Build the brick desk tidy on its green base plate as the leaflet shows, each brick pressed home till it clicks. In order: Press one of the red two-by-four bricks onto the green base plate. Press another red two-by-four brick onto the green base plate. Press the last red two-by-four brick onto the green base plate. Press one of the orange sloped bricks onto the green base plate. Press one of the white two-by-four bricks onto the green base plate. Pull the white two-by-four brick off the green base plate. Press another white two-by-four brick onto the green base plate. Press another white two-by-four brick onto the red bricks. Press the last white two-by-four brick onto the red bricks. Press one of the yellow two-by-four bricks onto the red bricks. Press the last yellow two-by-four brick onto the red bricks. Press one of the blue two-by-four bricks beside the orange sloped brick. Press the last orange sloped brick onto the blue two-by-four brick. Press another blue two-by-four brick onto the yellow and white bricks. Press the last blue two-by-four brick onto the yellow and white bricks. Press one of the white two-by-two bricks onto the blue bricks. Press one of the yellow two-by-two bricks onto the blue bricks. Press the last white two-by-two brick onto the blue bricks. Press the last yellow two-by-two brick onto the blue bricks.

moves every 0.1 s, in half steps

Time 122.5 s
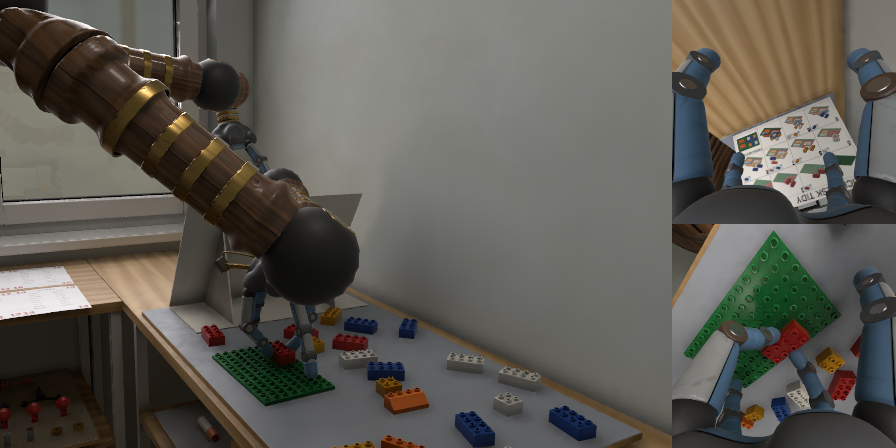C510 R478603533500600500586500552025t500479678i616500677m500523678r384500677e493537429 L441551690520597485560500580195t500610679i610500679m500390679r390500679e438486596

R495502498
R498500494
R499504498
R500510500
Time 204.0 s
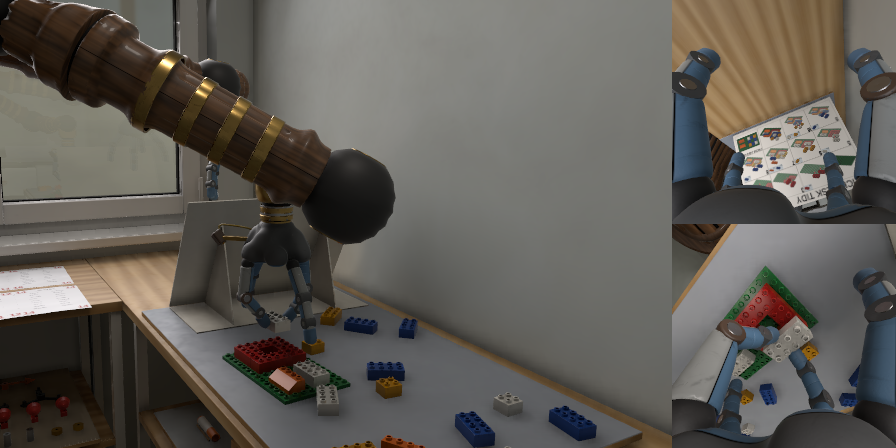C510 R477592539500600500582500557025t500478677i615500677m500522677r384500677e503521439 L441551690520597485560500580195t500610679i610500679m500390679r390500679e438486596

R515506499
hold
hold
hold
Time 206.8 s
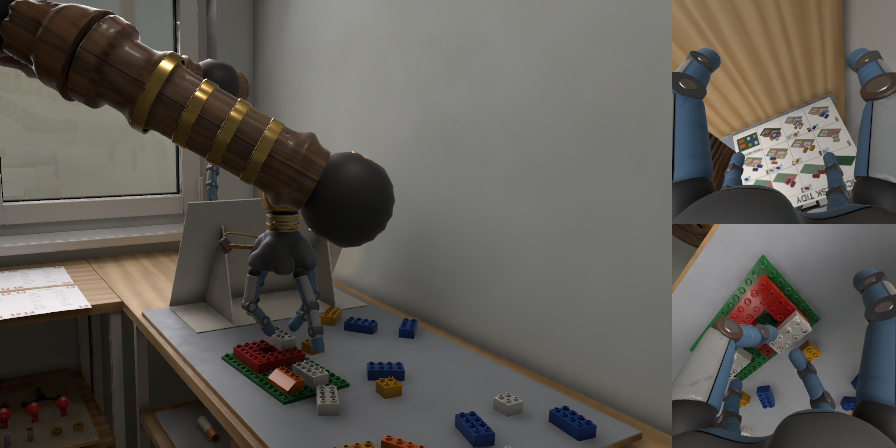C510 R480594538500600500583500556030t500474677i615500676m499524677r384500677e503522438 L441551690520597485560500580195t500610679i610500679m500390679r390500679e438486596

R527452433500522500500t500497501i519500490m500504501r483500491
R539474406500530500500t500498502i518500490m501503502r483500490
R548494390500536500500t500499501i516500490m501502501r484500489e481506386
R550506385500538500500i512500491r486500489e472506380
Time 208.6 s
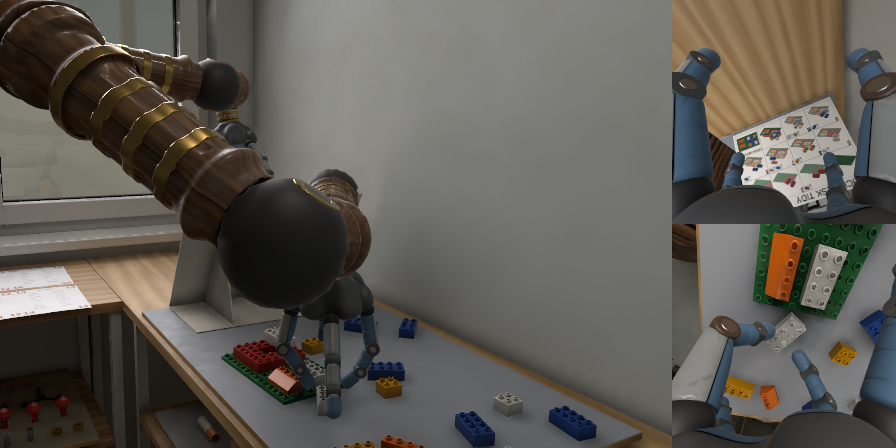C510 R500599491500600500600500505039t500471679i645500658m500529678r354500657e488525387 L441551690520597486560499580195t500610679i610500679m500390679r390500679e438486596

hold
R498498501
hold
R498510501
R496530506
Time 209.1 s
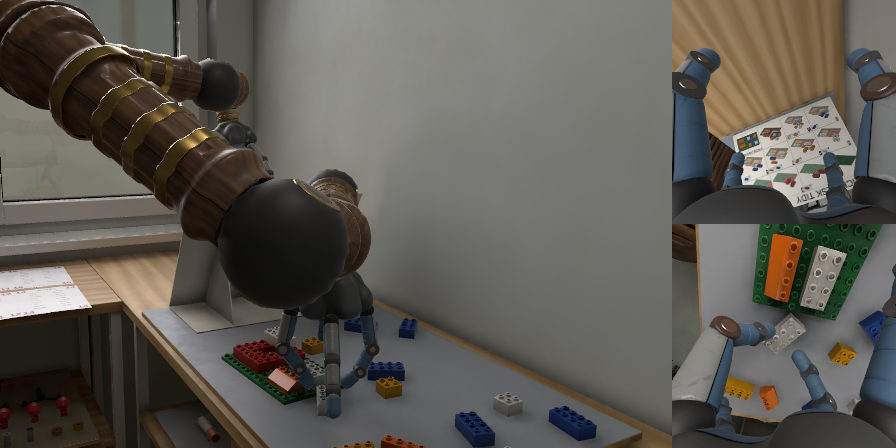C510 R500600491500600500600500505039t500471679i645500658m500529678r354500657e488525388 L441551690520597486560499580195t500610679i610500679m500390679r390500679e438486596

R496534508502500499500
R497524503
R497510499t500504500m500496500
R499502498500500500500
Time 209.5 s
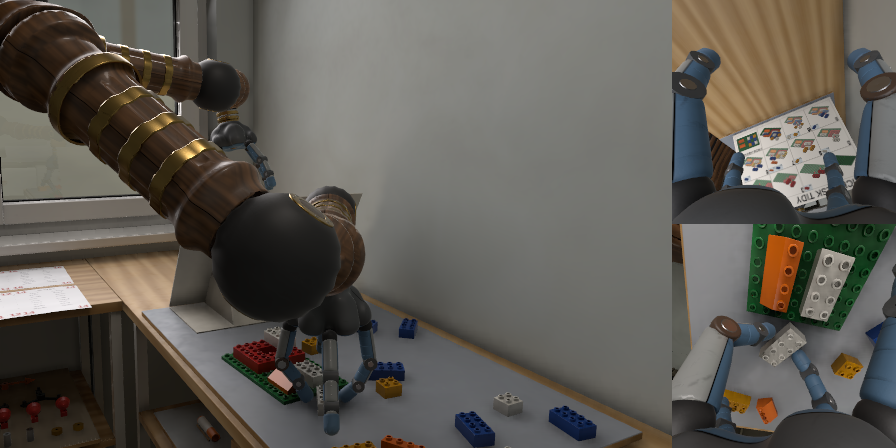C510 R500606492500600500600500505037t500472679i645500658m500529678r354500657e486528388 L441551690520597485560500580195t500610679i610500679m500390679r390500679e438486596

R500496500t500504500
Rt500504500m500496500
R497486499t500504500m500496500
R497466499t500501500m500496500
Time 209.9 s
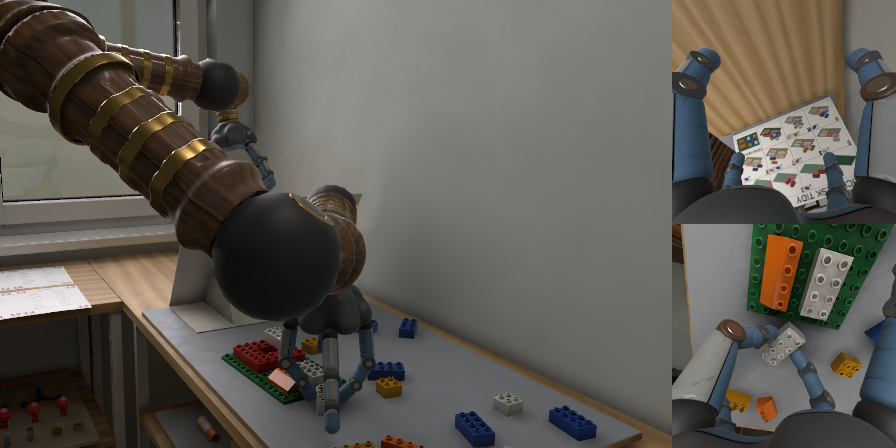C510 R500604492500600500600500505029t500476679i645500658m500525679r354500657e487528388 L441551690520597485560500580195t500610679i610500679m500390679r390500679e438486596

R488444508500496500500t500509495i498500502m500487493r503500503e520478510
R475426526500488500500t500518489i494500505m500473483r507500506e533470527
R457428547500480500500t500524485i492500506m500467477r507500506e540474547
R439446566500470500500i492500506r508500506e545482573
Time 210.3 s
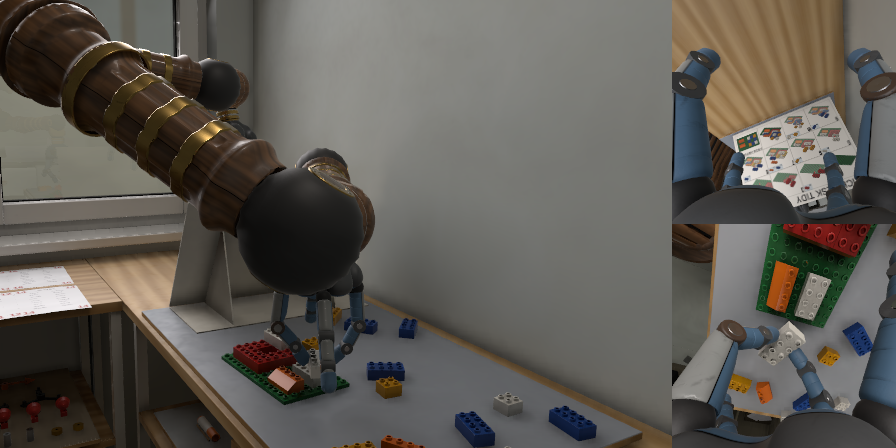C510 R495590498500600501599500513025t500478678i640500662m500522678r359500662e493522393 L441551690520597486560499580195t500610679i610500679m500390679r390500679e438486596

R426468579500462500500t500524484i492500506m500466476r508500506
R422484585500460500500t500525484i492500505r508500506
R420496586500460500500i492500505r508500505
R421506581500462500500i492500505m500465476r508500505e522502609
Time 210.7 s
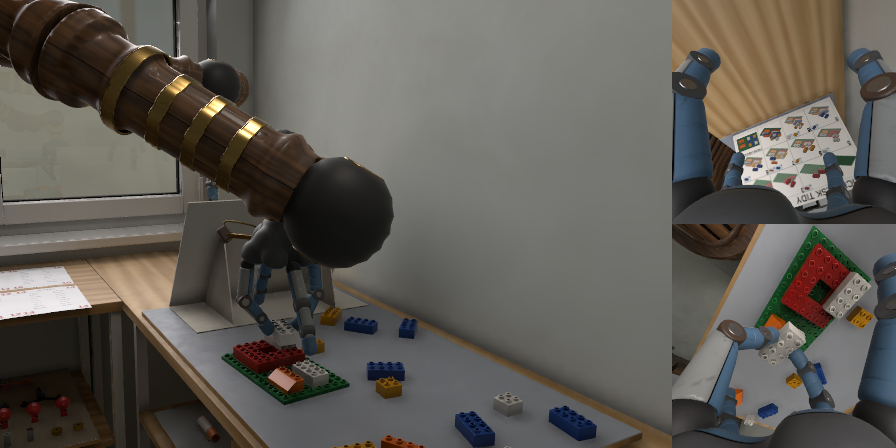C510 R478586516501600500591500542025t500478678i630500669m500522677r369500669e500522414 L441551690520597486560499580195t500610679i610500679m500390679r390500679e438486596

R436520565500470500500i492500505r508500505e512504587
R461534539501480502500i492500504r508500505e499512551
R481532517503490501500i492500504r507500504
R494516502i493500504m499465476r504500502
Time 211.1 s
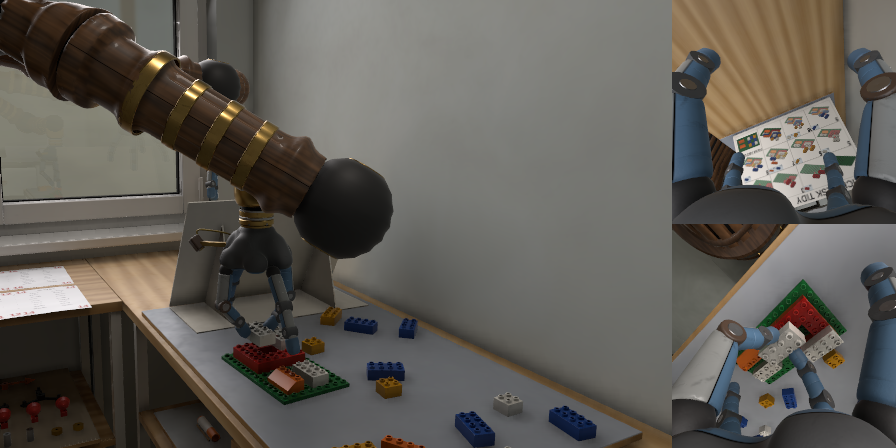C510 R469592526500600499582500557025t500478678i621500674m501522677r378500675e501524428 L441551690520597485560500580195t500610679i610500679m500390679r390500679e438486596

hold
Ri496500502r502500500
hold
R500506500m500465476r503500501
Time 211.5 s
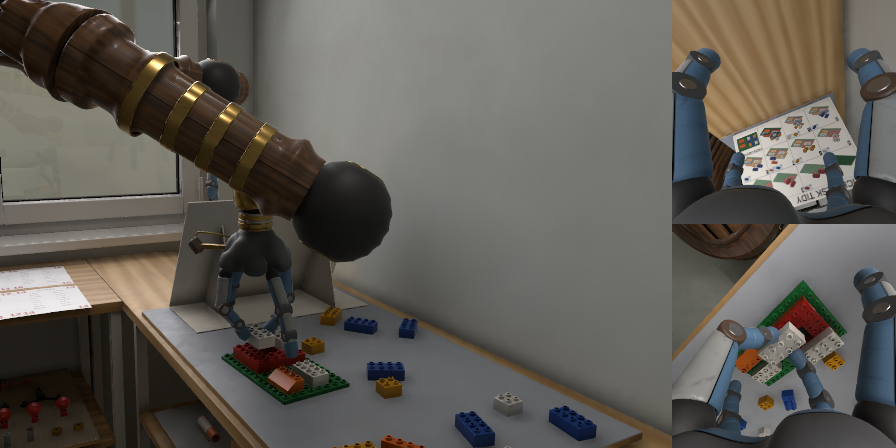C510 R469593526500600500582500557025t500478678i615500677m500522677r382500676e501524427 L441551690520597485560500580195t500610679i610500679m500390679r390500679e438486596

R502516499
R499522498
R497524499
R496520499
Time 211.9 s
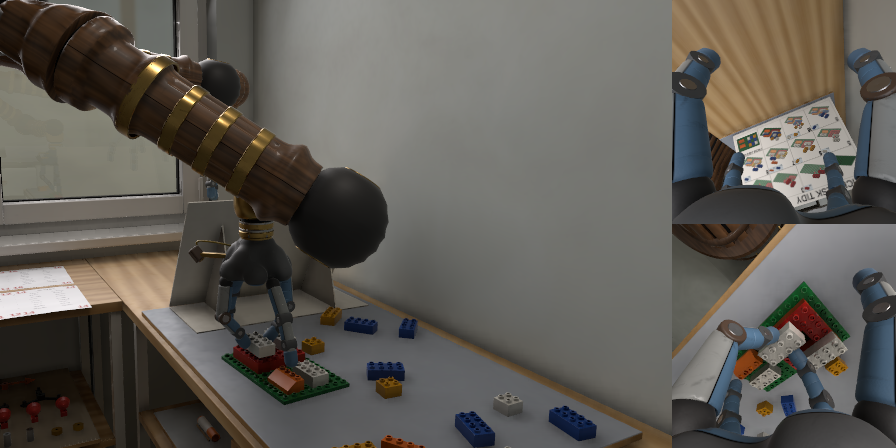C510 R469597527500600500582500557025t500478678i615500677m500522677r384500677e500526427 L441551690520597485560500580195t500610679i610500679m500390679r390500679e438486596

R493510498
R495502498500500500500
R498500494
R501502496
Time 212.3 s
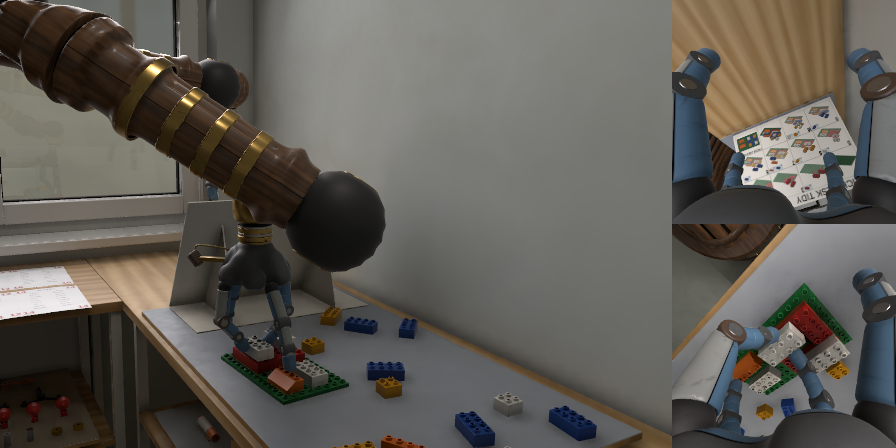C510 R468598526500600500582500557025t500478677i615500677m500522677r384500677e500527427 L441551690520597485560500580195t500610679i610500679m500390679r390500679e438486596

R500506500
R500512500
R500522500
R499526498
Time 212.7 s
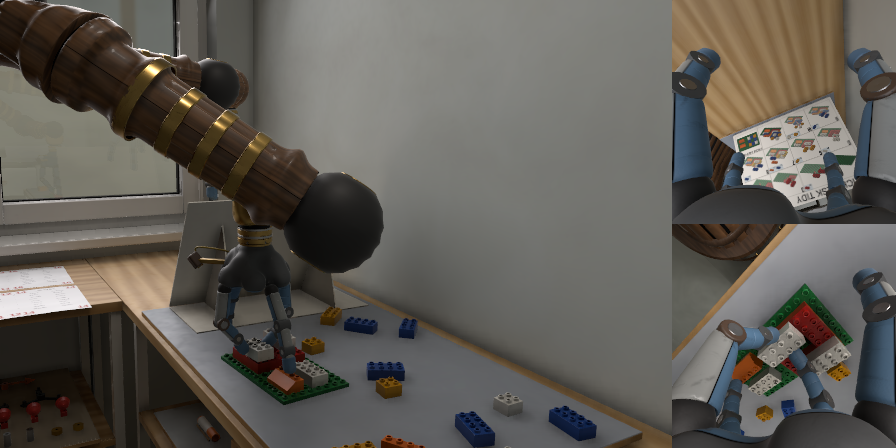C510 R468600526500600500582500557024t500478677i615500677m500522677r384500677e499527427 L441551690520597485560499580195t500610679i610500679m500390679r390500679e438486596

R499522498
hold
hold
hold
R499510498e503498503
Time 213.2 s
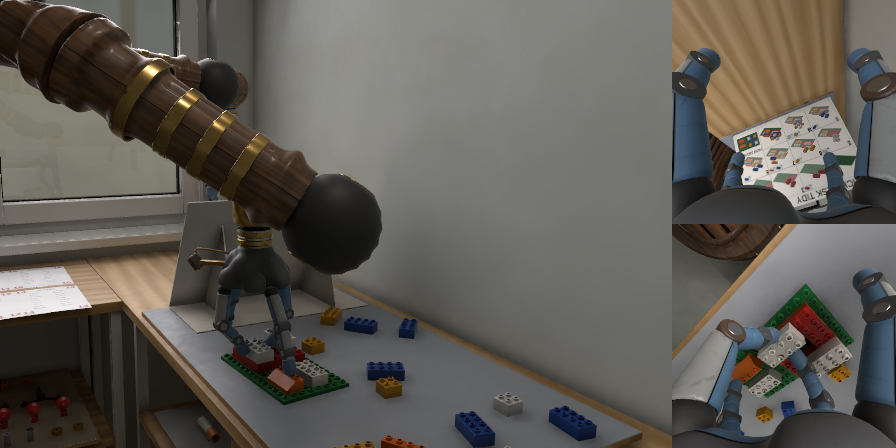C510 R468600526500600500582500557024t500479677i615500677m500522677r384500677e499527427 L441551690520597485560499580195t500610679i610500679m500390679r390500679e438486597

R497502499
R489500498
R477502495
R468502492
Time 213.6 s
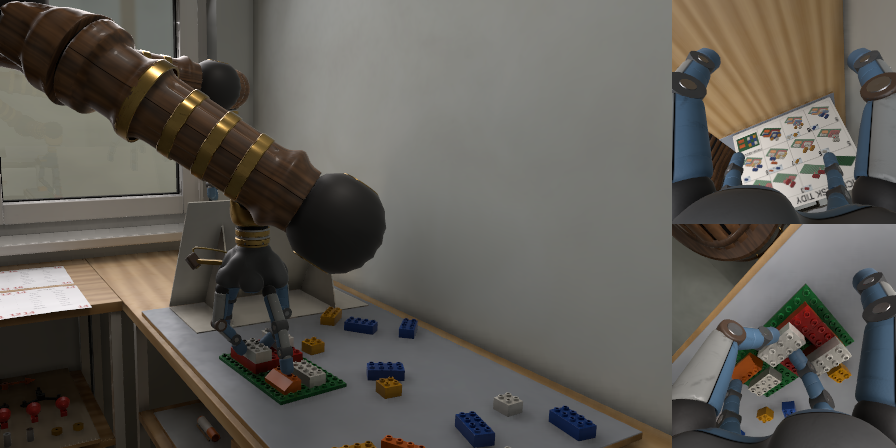C510 R466600526500600500583500556024t500479677i615500677m500523677r384500677e499527427 L441551690520597485560500580195t500610679i610500679m500390679r390500679e438486597

R468502492
R479502495
hold
hold
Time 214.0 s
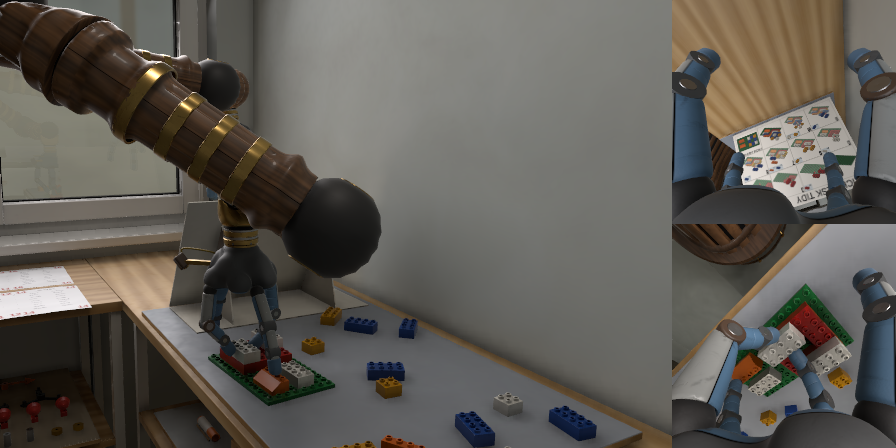C510 R462600525500600500583500556024t500478677i615500677m500523677r384500677e499529428 L441551690520597485560500580195t500610679i610500679m500390679r390500679e438486596

hold
Rt500518489m500472483r501500500
R497500499t500506497m500490495
R497498499t500499500m500501500r499500500
R497494497t500499500r499500500
R499478496t500499500m500501500
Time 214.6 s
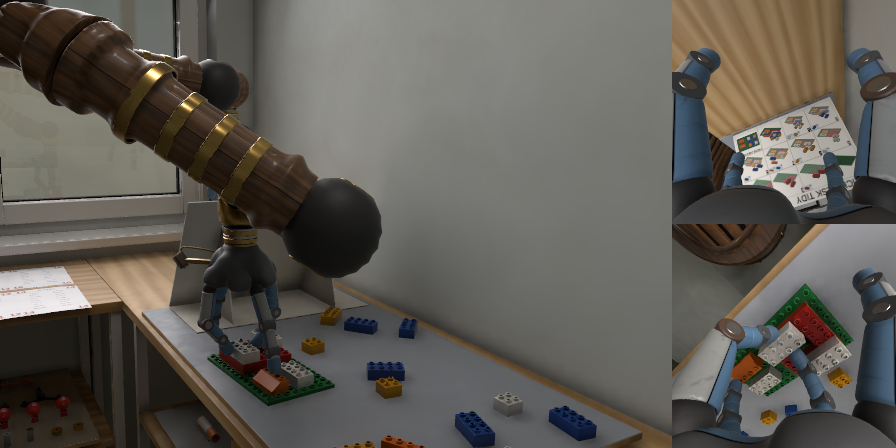C510 R462599525500600500582500557030t500476678i615500677m500525678r383500677e499529428 L441551690520597485560500580195t500610679i610500679m500390679r390500679e438486596

R502460493500498500500t500498499m500501499
R515450471500486500500t500496500i506500497m500504500r495500497e519462476
R531452442500472500500t500496501i518500490m500503501r484500491e524444443
R545470418500460500500t500497501i520500489m500503501r483500490e517438411
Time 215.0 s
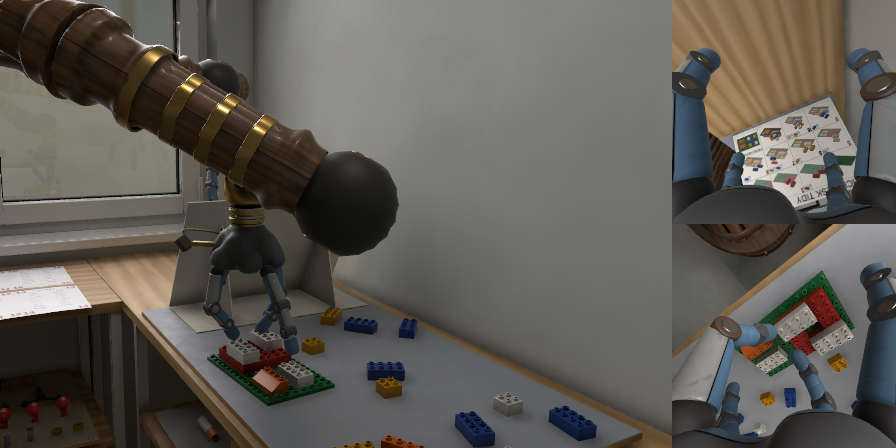C510 R467589517500600501573499568036t500472678i626500672m500528678r374500672e502521421 L441551690520597485560500580195t500610679i610500679m500390679r390500679e438486596

R554490402500452500500t500498501i520500488m500502501r484500490e506438392
R557500397498450501500i514500490r487500490e498436386
R557502397498450501500i509500493r489500492e489434391
R555502398498450501500i505500495r492500494e484428395
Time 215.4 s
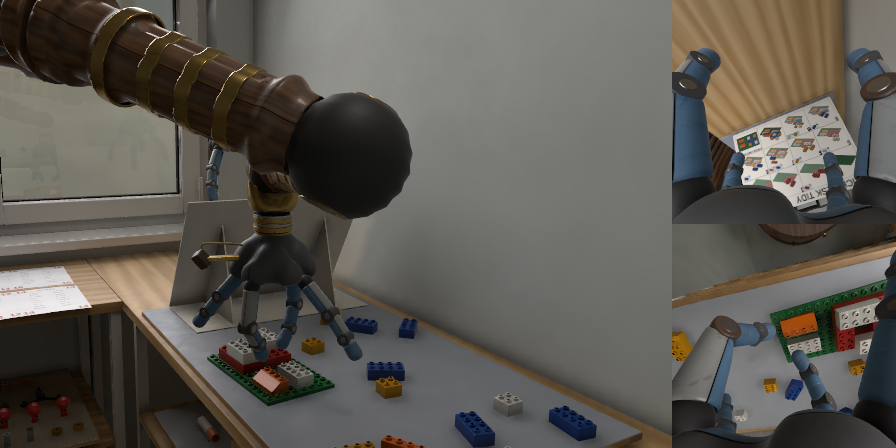C510 R480589494500600501541499591038t500471678i644500659m500529678r356500660e502507396 L441551690520597485560500580195t500610679i610500679m500390679r390500679e438486596

R556502400498450501500i503500497e479428404
R558502399500450500500r499500499e470430409
R558504399500452500500i503500497e467426414
R556508400499452498500i503500497
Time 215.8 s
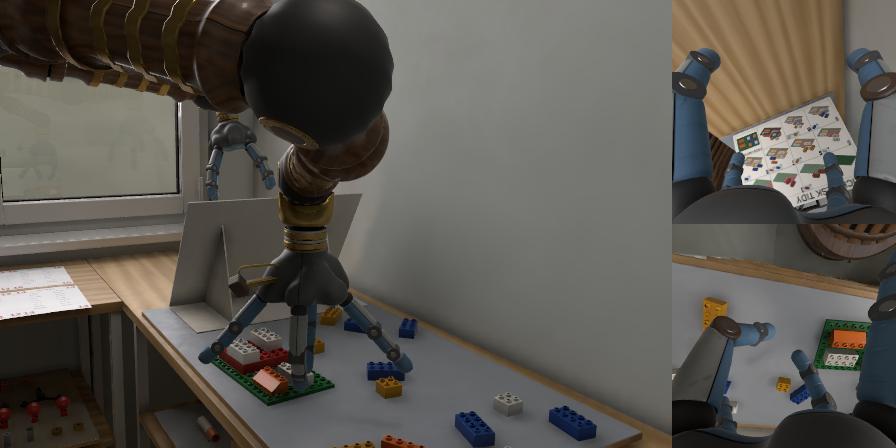C510 R493590472500600501505499600038t500471678i642500662m500529678r355500658e495490374 L441551690520597485560500580195t500610679i610500679m500390679r390500679e438486597

R556510400497450499500
R553518403498452501500i503500497
R548528413500456500500i503500497
R533534437499468498500i503500497
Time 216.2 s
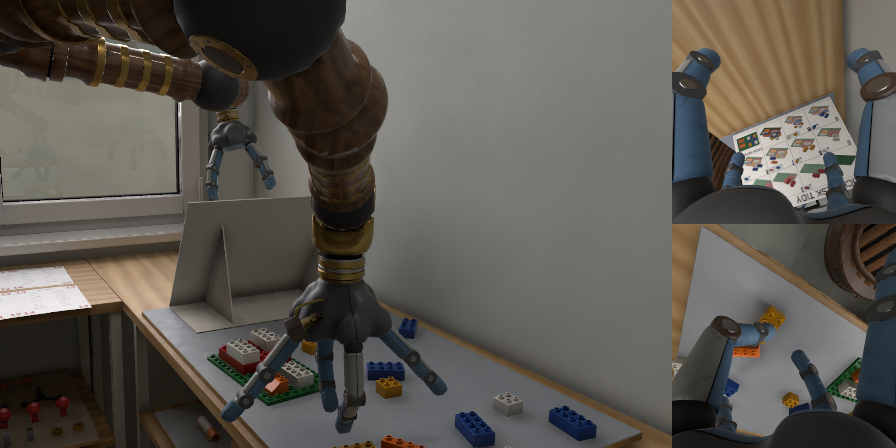C510 R504595452499600501470499595039t500471678i639500663m500529678r354500658e486479360 L441551690520597485560499580195t500610679i610500679m500390679r390500679e438486597

R519536464499482498500i506500494
R507522485499492498500i507500494
R501506497
Ri504500497
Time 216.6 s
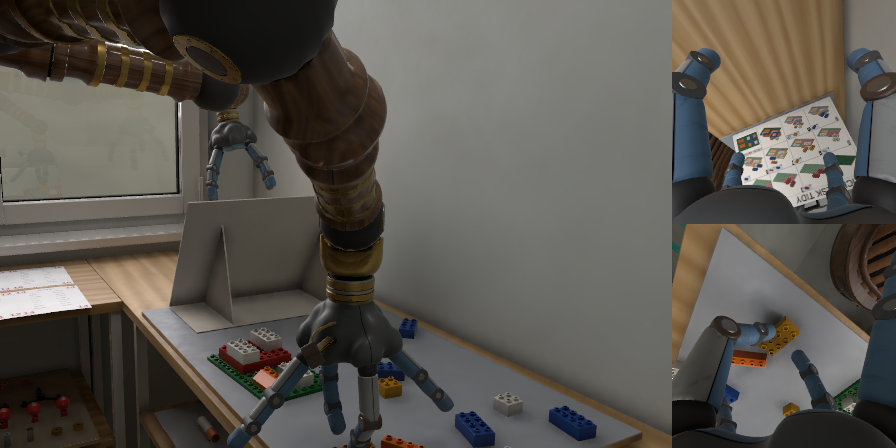C510 R506600448500600500464500593039t500471678i644500659m500529678r354500658e484479359 L441551690520597486560499580195t500610679i610500679m500390679r390500679e438486597

Ri503500497
hold
hold
R499516498
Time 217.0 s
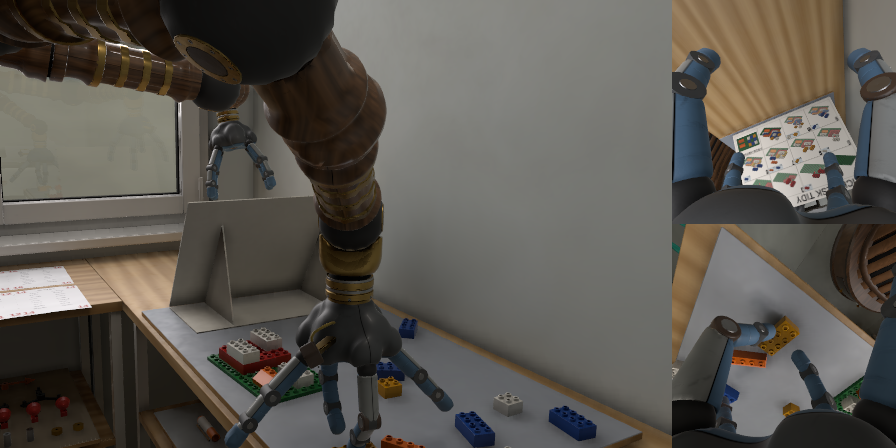C510 R506600448500600500465500593039t500471678i646500657m500529678r354500658e484479359 L441551690520597486560499580195t500610679i610500679m500390679r390500679e438486596

R499534496
R499530496500502500500e506520511
R497516499t500502500m500498500
R497504499500500500500t500504500m500496500
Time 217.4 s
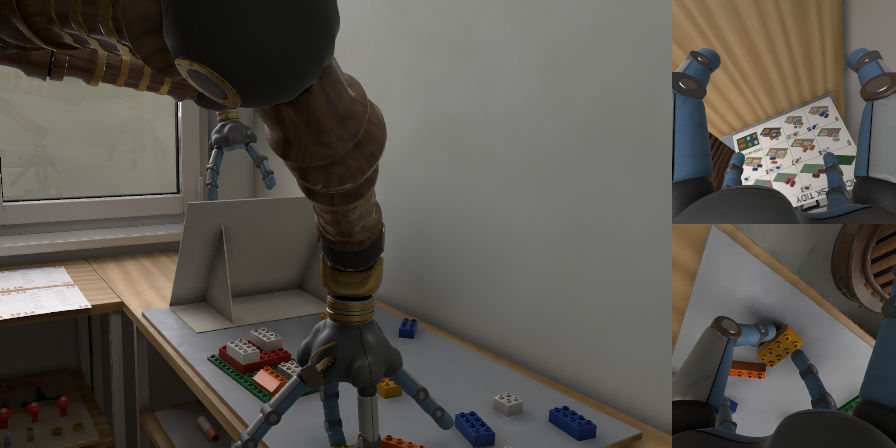C510 R506606448500600500465500594037t500472678i646500657m500528679r354500658e484483360 L441551690520597486560499580195t500610679i610500679m500390679r390500679e438486596

Rt500504500m500496500
R498494501t500504500m500496500
R496492501t500504500m500495500
R497472503t500504500m500495500
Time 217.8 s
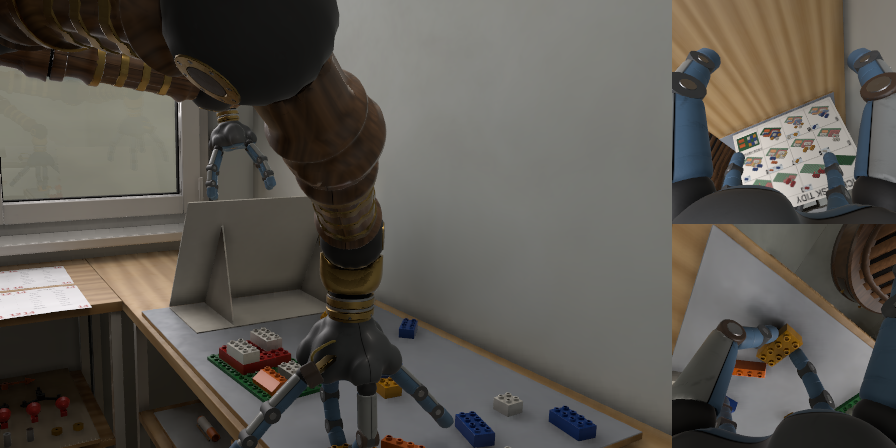C510 R506604448500600500465500594029t500476679i646500657m500525679r354500658e484483359 L441551690520597486560499580195t500610679i610500679m500390679r390500679e438486596

R494450508t500509495i497500503m500486492r503500502
R483434536500496500500t500518489i493500506m500473482r507500506
R471430568500494500500t500521487i493500506m500469479r508500506
R459444595498492501500t500521487i492500506r508500506e559488566
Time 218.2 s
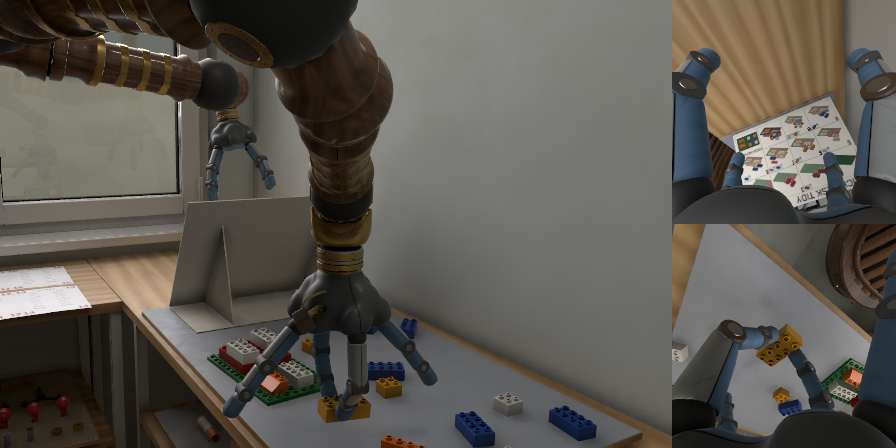C510 R502591458500600500462500593025t500477678i640500663m500522677r362500664e488477362 L441551690520597486560499580195t500610679i610500679m500390679r390500679e438486597

R454462610498490501500t500524484i492500506m500467477r508500506e569504588
R450476617500490500500i492500506m500466477r508500505e568520603
R448484618500488500500t500524484i492500505m500466476r508500505
R448492618501488502500i492500505m500465476r508500505
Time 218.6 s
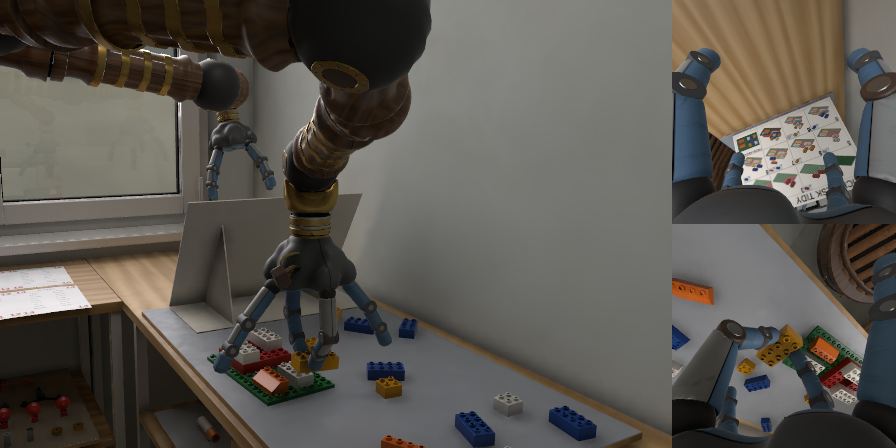C510 R491586484500600499455501589025t500478677i630500670m500522677r371500670e502479384 L441551690520597486560499580195t500610679i610500679m500390679r390500679e438486596

R450496617503490501500t500524485i492500505r508500505
R448498618502490499500i492500505r509500505e543532627
R448500616500490500500i493500504r508500504e535528636
R452506615500490500500e524532634
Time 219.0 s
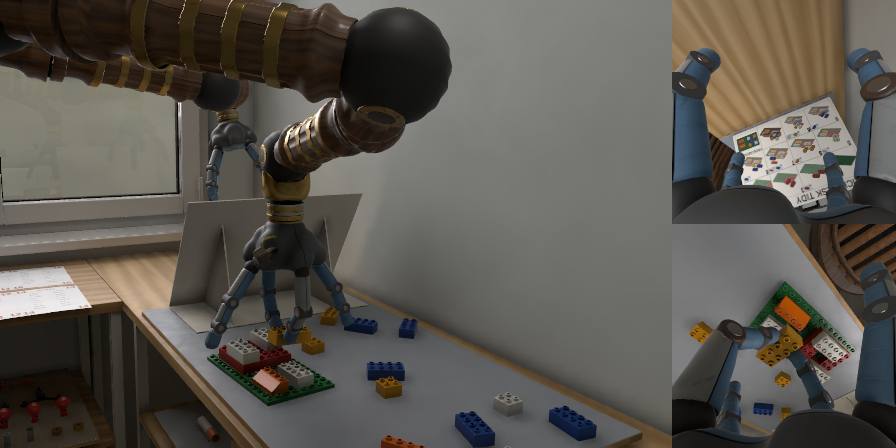C510 R481586510500600499448501586025t500478677i621500675m500522677r381500676e512486412 L441551690520597486560499580195t500610679i610500679m500390679r390500679e438486596

R453514606502490499500r504500502e512532625
R464526578502492499500
R477534549i498500501r502500501
R490522519
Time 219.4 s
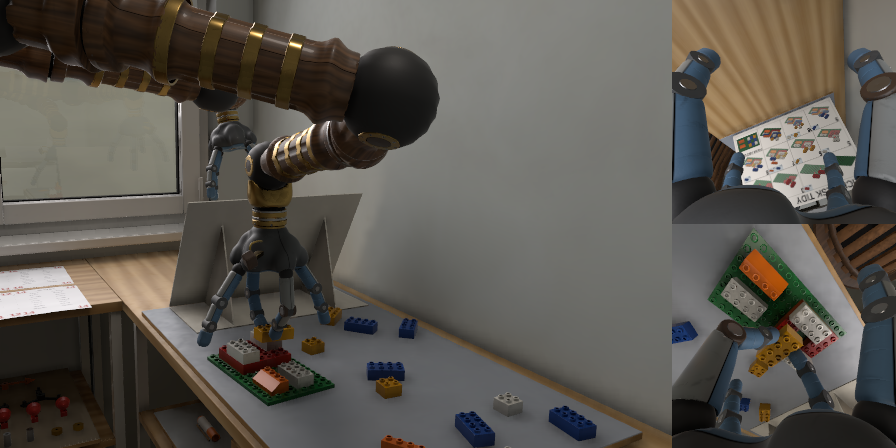C510 R474592526500600499444501583025t500478677i619500676m500522677r384500677e513493433 L441551690520597485560500580195t500610679i610500679m500390679r390500679e438486596

R498506501504498499500
hold
hold
hold
hold
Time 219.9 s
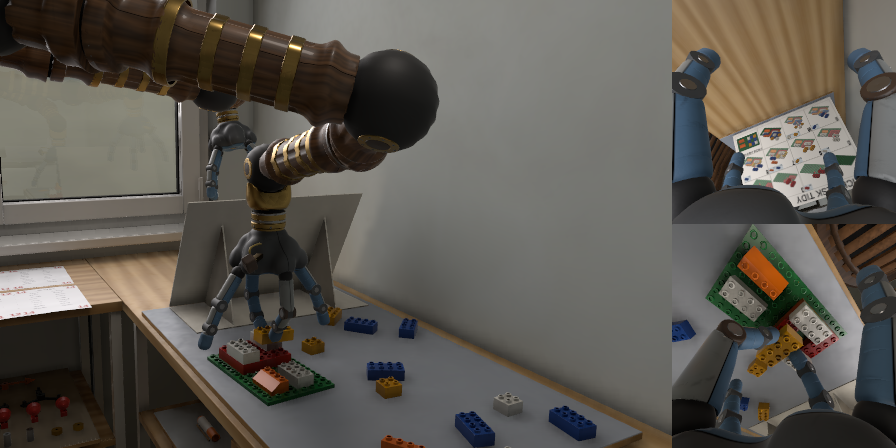C510 R474592526500600500444500583025t500478677i619500676m500522677r384500677e513494433 L441551690520597485560499580195t500610679i610500679m500390679r390500679e438486596

R498512501
R497524499500498500500
R496526499
R496522499
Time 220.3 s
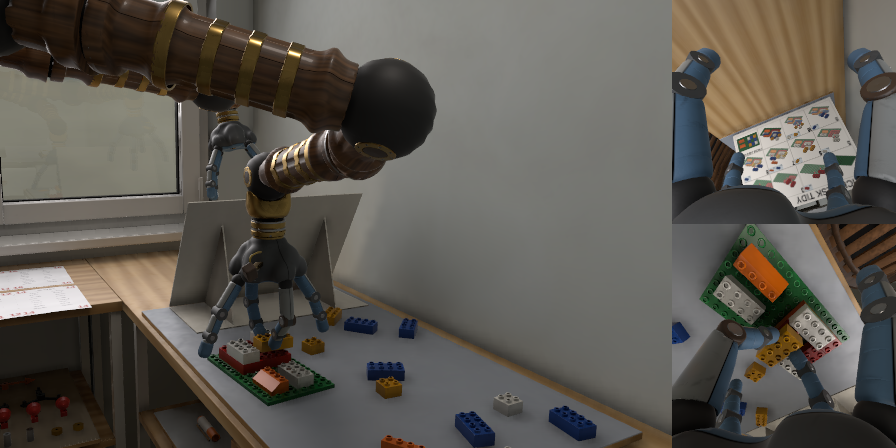C510 R474597526500600500443500582025t500478677i619500676m500522677r384500677e513497434 L441551690520597485560500580195t500610679i610500679m500390679r390500679e438486596

R494514500
R493506498
R495500498
R498500494
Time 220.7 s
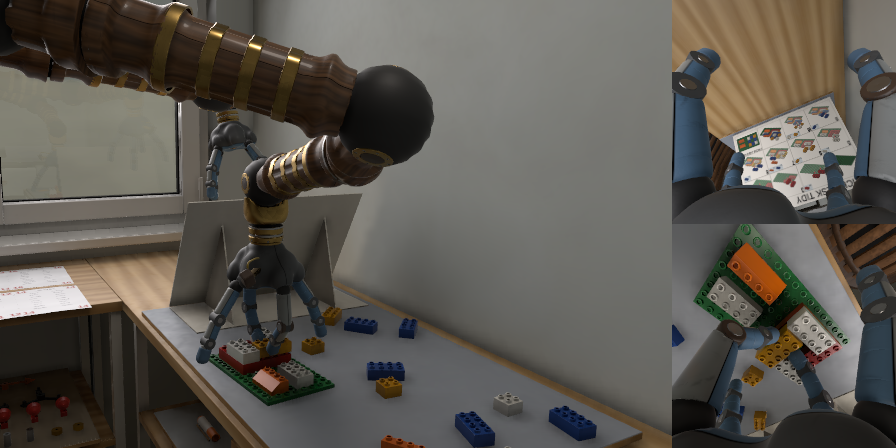C510 R473599526500600500443500582025t500478677i619500676m499522677r384500677e512498434 L441551690520597485560499580195t500610679i610500679m500390679r390500679e438486596

R501502497
R501508502
R501520502
R500528500
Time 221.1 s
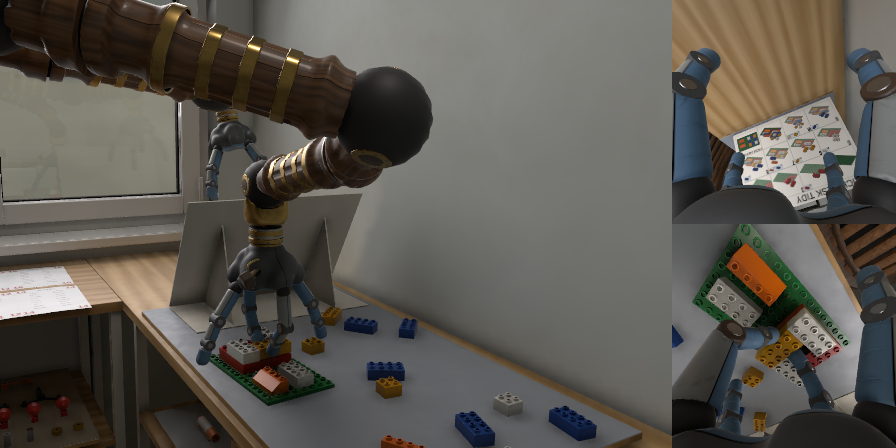C510 R473600526500600500443500582024t500478677i619500676m500522677r384500677e512499434 L441551690520597485560499580195t500610679i610500679m500390679r390500679e438486596

R499526498i499500500m501466477
hold
hold
Ri498500501m500466477
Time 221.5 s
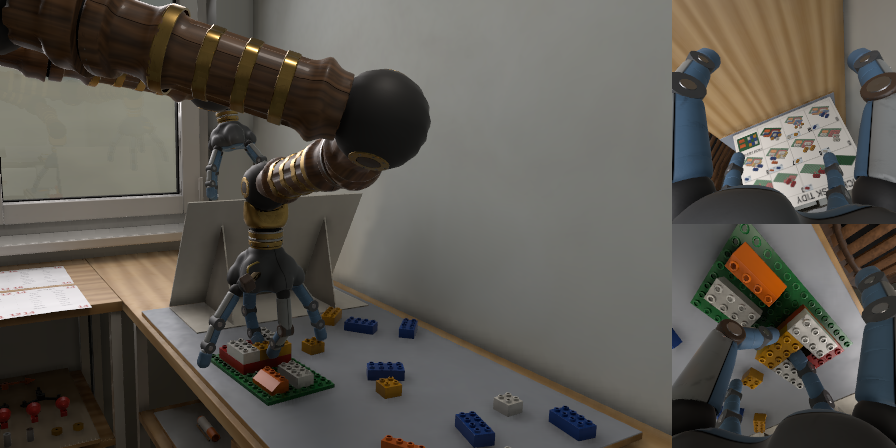C510 R473600526501600500443500582024t500478677i617500676m500522676r384500677e512499434 L441551690520597485560499580195t500610679i610500679m500390679r390500679e438486597

Rt500518489m500473484
R499512498t500506497i499500500m500490496e499502504
R499504498t500499500i501500499m500500501e501496504
R499500498m500501500
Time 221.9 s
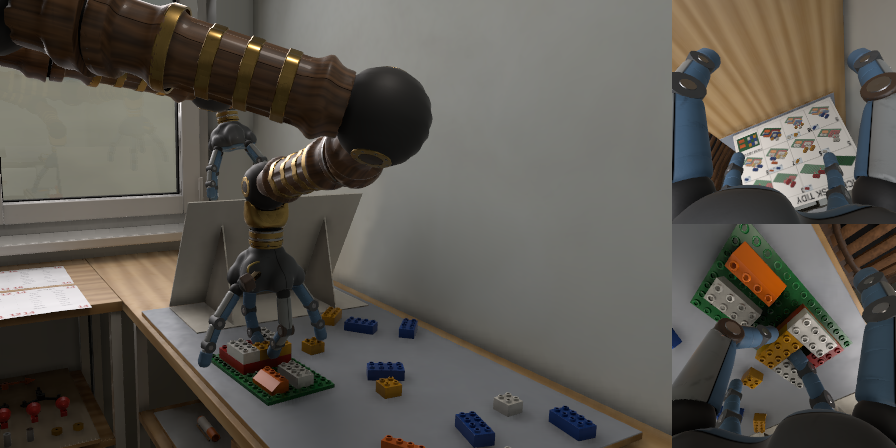C510 R473600526500600500443500582028t500476677i616500677m500523677r384500677e512499435 L441551690520597485560500580195t500610679i610500679m500390679r390500679e438486597

R499494498t500499500m500502500
R497476499t500499500i501500500
R499456503500498500500t500496500i506500498m500504500r495500497
R512448528500492500500t500494501i515500492m500506501r483500491
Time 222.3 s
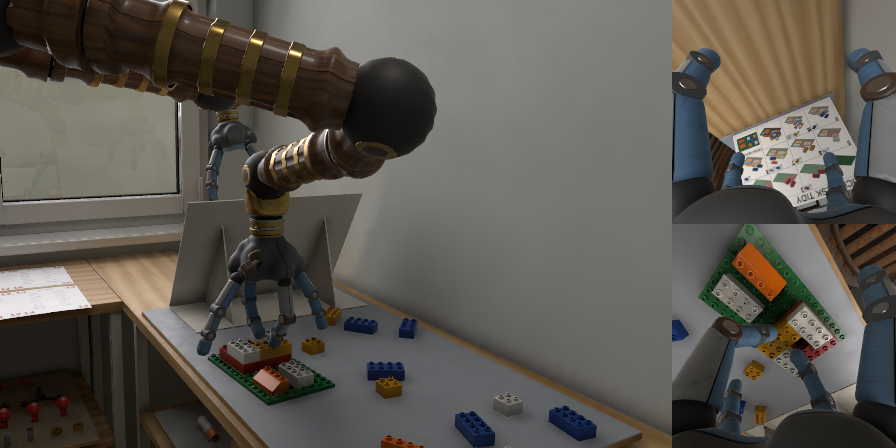C510 R474594527500600500442500581034t500473677i621500675m500526677r382500676e513496435 L441551690520597485560499580195t500610679i610500679m500390679r390500679e438486596

R525452559500484500500t500497501i517500490m500503502r480500488
R535472587500476500500t500499501i519500487m500502501r481500488e502474578
R542492602500472500500i514500490m500500501r486500489e496484591
R546500607500470500500i509500492r490500492e490496591
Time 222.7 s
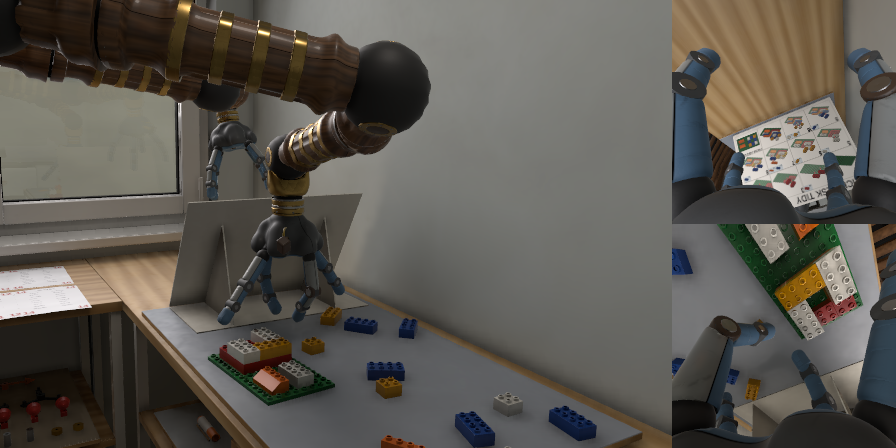C510 R482589547500600499427500569039t500471679i642500661m500529679r359500661e513490449 L441551690520597486560499580195t500610679i610500679m500390679r390500679e438486596

R544502607502470499500e485500588
R544502605502470499500i505500496e479504590
R544502605502470499500i503500497e473506592
R546506605502470499500e468506594
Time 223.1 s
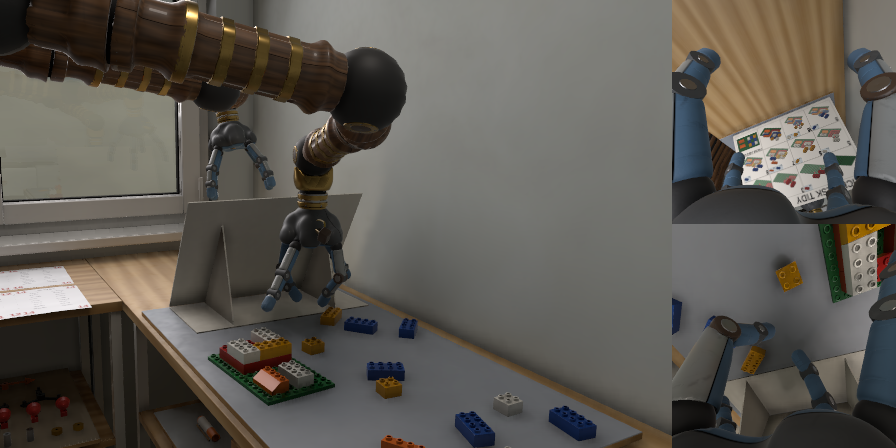C510 R492590571499600499413499550039t500471679i641500662m500529679r355500658e509490470 L441551690520597486560499580195t500610679i610500679m500390679r390500679e438486596

R546510605503470497500i505500496e460510597
R544518601503472497500i505500496e452518598
R540526594503474497500e445524596
R530536566503480497500i503500497e450528575
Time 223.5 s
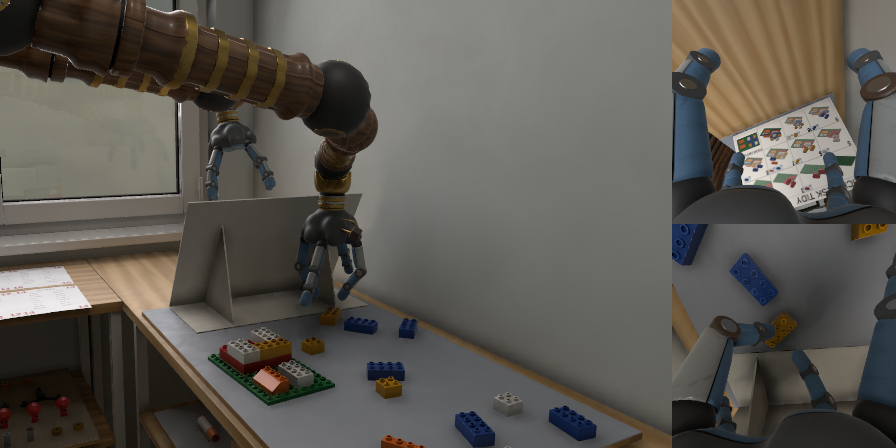C510 R502595594499600499405499531039t500471679i645500659m500529679r355500658e499493492 L441551690520597485560499580195t500610679i610500679m500390679r390500679e438486596

R516540534503490497500r499500499
R508524510503496497500
R503508497
R501500496
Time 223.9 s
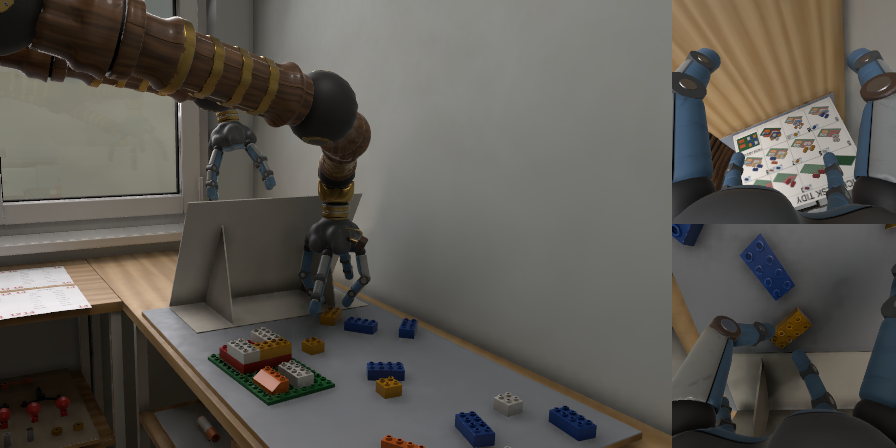C510 R503599596500600500404500527039t500471679i646500658m500529679r354500657e494496497 L441551690520597485560499580195t500610679i610500679m500390679r390500679e438486596

hold
R499502498
R500520500
R500534500
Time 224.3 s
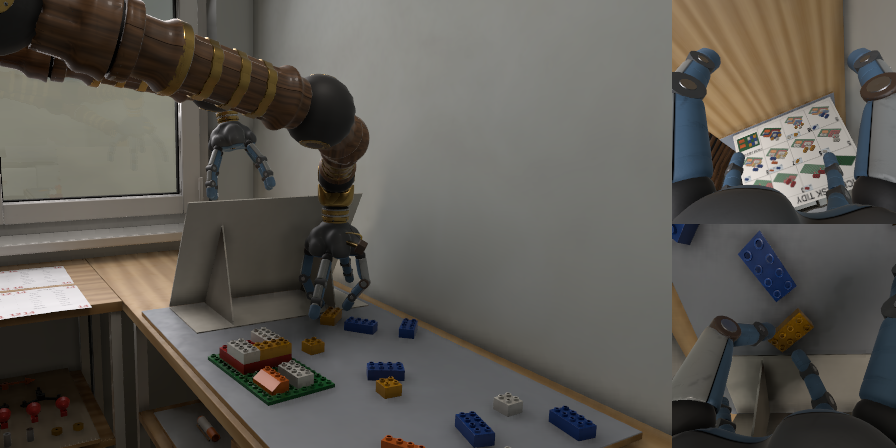C510 R503602597500600500404500528039t500471679i646500658m500529679r354500657e494498498 L441551690520597485560500580195t500610679i610500679m500390679r390500679e438486596

R497530499
R499516498t500502500m500497500
Rt500505500m500495500
Rm500495500
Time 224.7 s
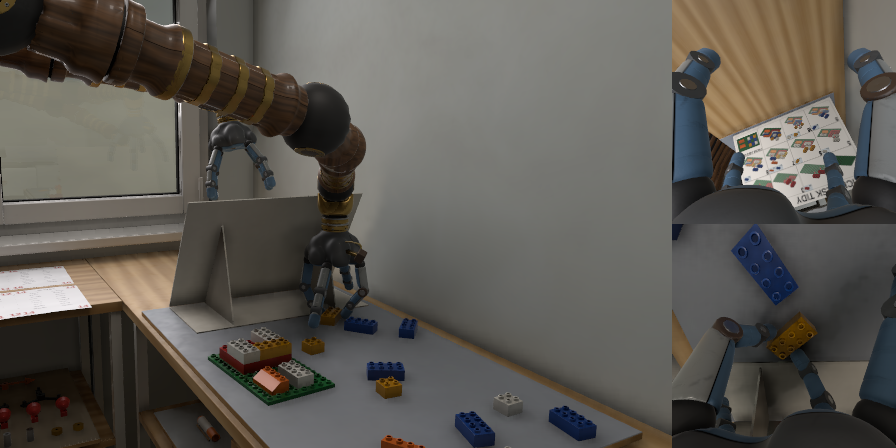C510 R503606597500600500404500527033t500474679i646500658m500526679r354500657e492501499 L441551690520597485560500580195t500610679i610500679m500390679r390500679e438486596

Rt500505500m500495500
R499492496t500505500m500495500
R499474490500502500500t500509496i497500502m500486493r503500503
R493454481500506500500t500518489i492500506m500472482r507500506e519476481
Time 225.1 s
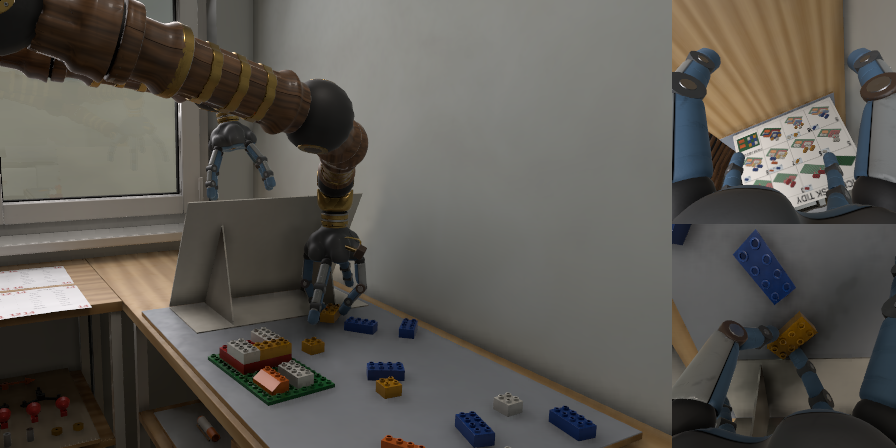C510 R503602596500600500404500529026t500477679i644500659m500523679r355500658e493499497 L441551690520597485560500580195t500610679i610500679m500390679r390500679e438486596

R478444457502516499500t500520487i492500506m500469479r507500506e538468457
R460446429501526502500t500518489i492500506m500474483r508500506e548470432
R445456409499530503500t500520488i492500506m500471482r508500506e547478422
R434468403499532503500t500522486i492500505m500469479r508500506e538490423
